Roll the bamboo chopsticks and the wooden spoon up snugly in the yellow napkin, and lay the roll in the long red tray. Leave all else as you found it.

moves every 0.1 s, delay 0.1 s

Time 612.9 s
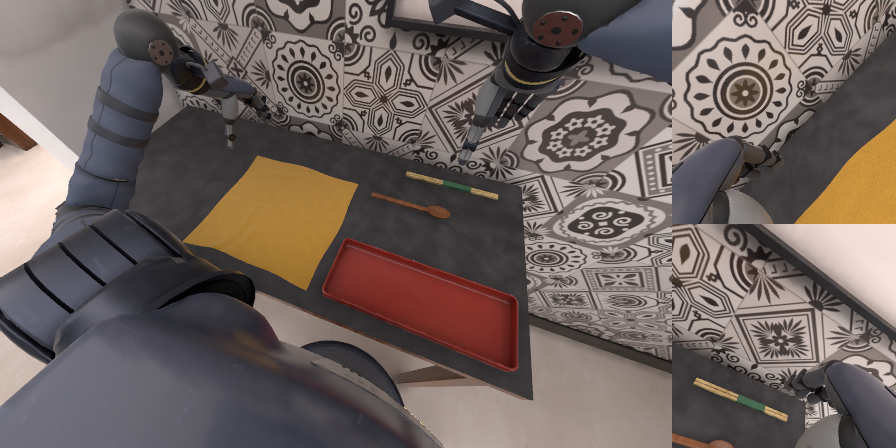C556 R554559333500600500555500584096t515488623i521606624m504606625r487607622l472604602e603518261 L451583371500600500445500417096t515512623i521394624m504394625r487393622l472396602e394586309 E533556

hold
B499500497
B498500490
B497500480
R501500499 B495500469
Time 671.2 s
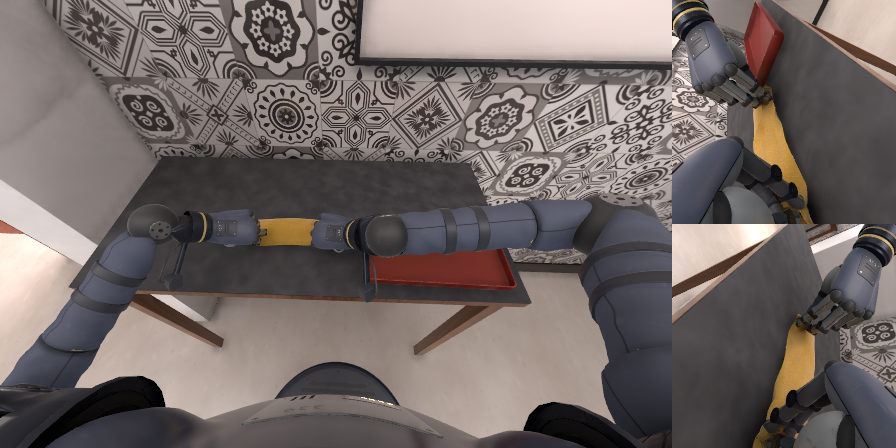C553 R495627332502587550401495513000t516540624i525552626m507550624r490542558l478541553e597570303 L448627335503586550400505498000t515459624i525448626m505450624r490458558l478459552e386609248 E503553

Ri499518499m499519500l500499504 Li499482499m501481500
Rt500491500i499509499m500508500r500500502 Lt500509500i499494499m500492500r500500502l500500502
Ri499503500m500503501r500500502
Rt500501500r500500502l500500501 Lt500499500m500500501r500500502
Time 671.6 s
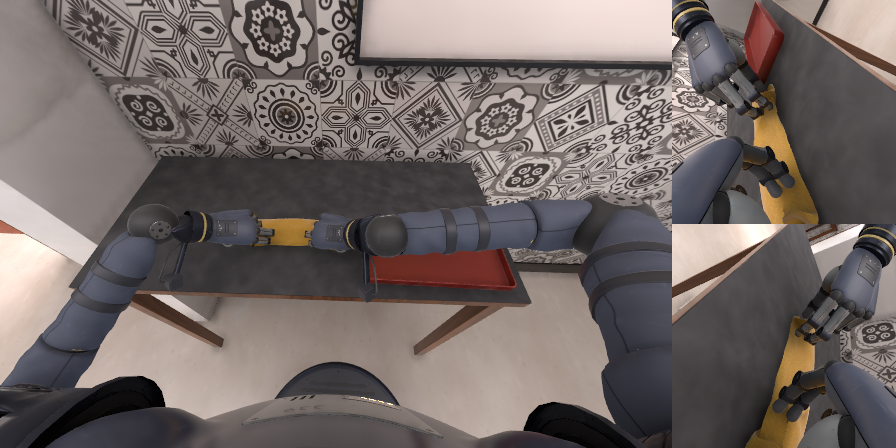C553 R495627332502587550401495513043t515517624i524576625m506576625r490541564l478539559e597570303 L448627335503587550400505498043t515482624i524424625m506424625r490459564l478460557e386609248 E503553

Rm500499500r500500502 Lr500500502
Lm500501500l501501501
hold
R500499500l501500500 L500499500
hold
R500499500 L500499500
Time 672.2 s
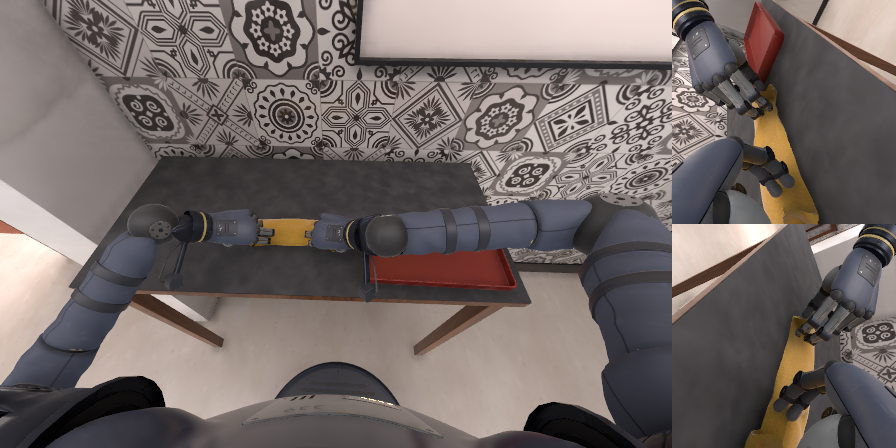C553 R495627332502587550401495513042t515519624i523575626m506576625r490541566l478539560e597570303 L448627335503587550400505498042t515482625i524425625m506425625r490460566l479461559e386609248 E503553

R500499500 L500499500
L500499500
R500499500 L500499500
R500498500t500495500i500504499m500504500 L500498500500499500500t500504500i500496500m500496500
R500494500500502500500t500493500i500507499m500507500 L500494500499498500500t500507500i500493500m500493500
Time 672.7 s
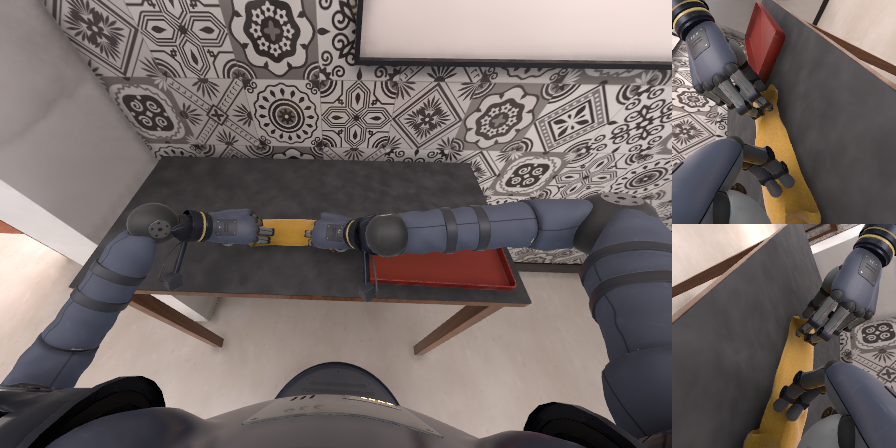C553 R495626332502587550401495513042t515518624i523576626m506576625r490541566l479539560e597569303 L448626335503587550400505498042t515482625i524425625m506425625r490460566l479461559e386608249 E503553

R500490500499504501500i500506500 L500490500499496499500
R500485501498508502500 L500485501498491498500e504501502
R501483502497512503500 L500483501496488497500e506503504
R502487502496515504500 L499486503495486496500
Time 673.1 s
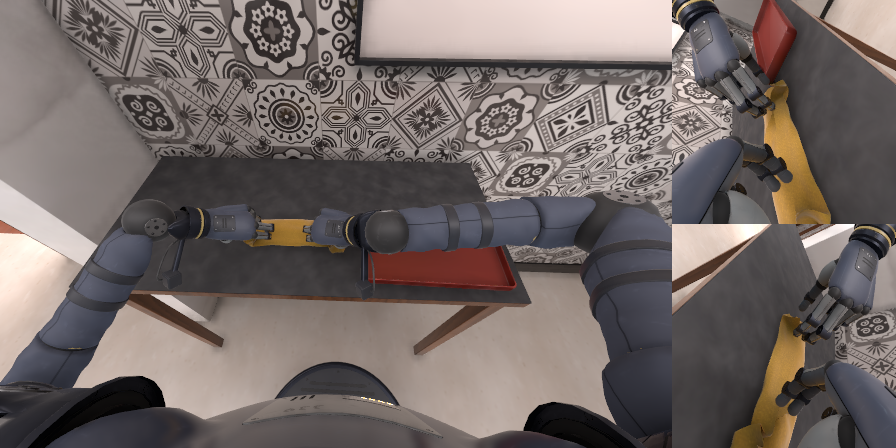C553 R495622333505588547403494522055t515512624i524582625m506582625r490541566l479539560e596569303 L448621336500588548401507488055t515488625i524418625m506418625r490460566l479461559e388609250 E503553

R503492504495516505500 L498492504495484496500
R503495505495516505500 L497496505495483496500
R504497505496517504500 L497497505495483496500
R504498505496517504500 L498497505495483496500
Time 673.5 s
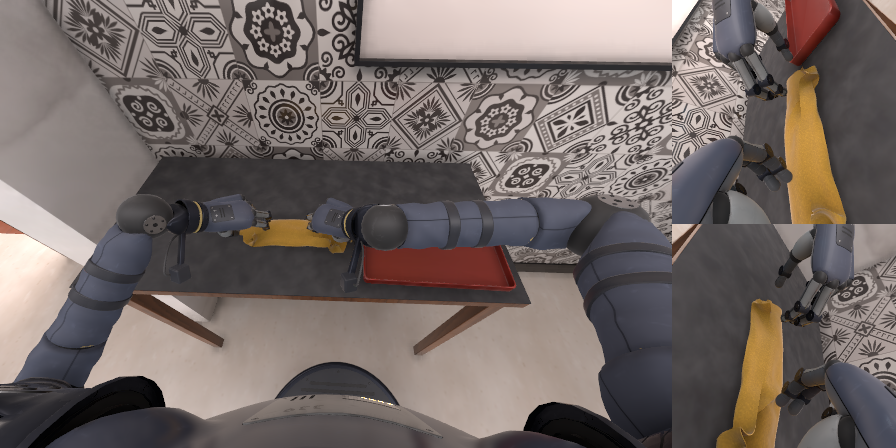C553 R497618334508591540410490542056t515512624i524582626m506582625r490541566l479539560e595571303 L447619337495591541406510467056t515488625i524418625m506418625r490460566l479461559e390611251 E503553

R504498504496517505500 L498498505495483496500
R504498505496517505500e495505501 L497498505495484496500
R504498505495516504500 L497498505495484496500
R504497505495516504500 L497498505495483496500
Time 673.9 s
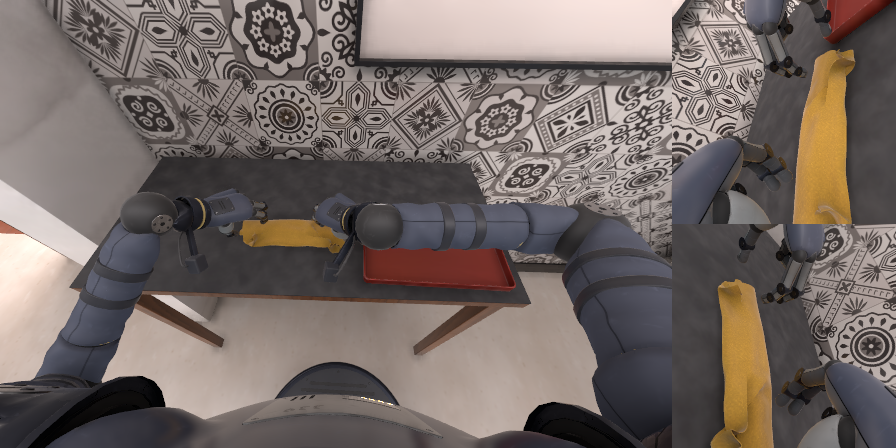C553 R498618336511594531425487565056t515512624i524582626m506582625r490541566l479539560e593575303 L445618339492594532419512443056t515488625i524418625m506418625r490460566l479461559e394614253 E503553

R504498505495517505500 L497498505495483496500e514509507
R505498505496517505500 L497498505495484496500
R505499505496516504500 L497498505495484496500
R504498505496516504500 L497498505495483497500
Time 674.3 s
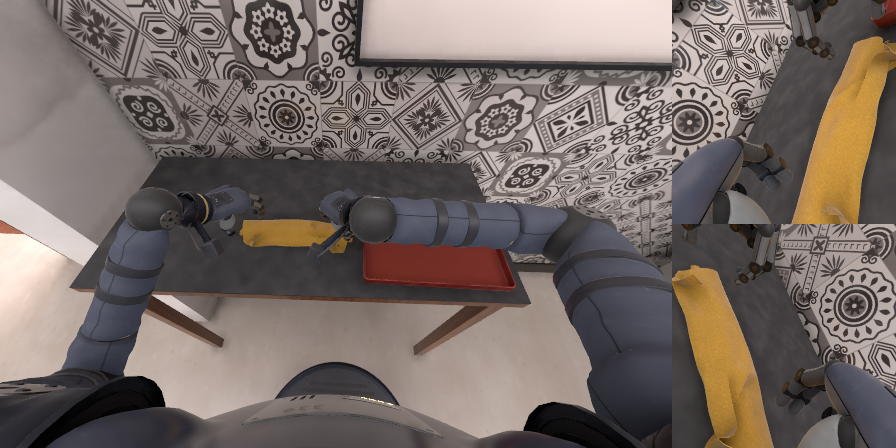C553 R501617338510597520447488584056t515512624i524582626m506582625r490541566l479539560e589578303 L443617341492597521439512422056t515488625i524418625m506418625r490460566l479461559e400618257 E503553

R504498505495517504500 L497498505495483497500
R505498505495517505500 L496498505495484496500
R505498505496517505500e494502502 L496498505495484496500
R504498505496516504500 L497498505495483496500
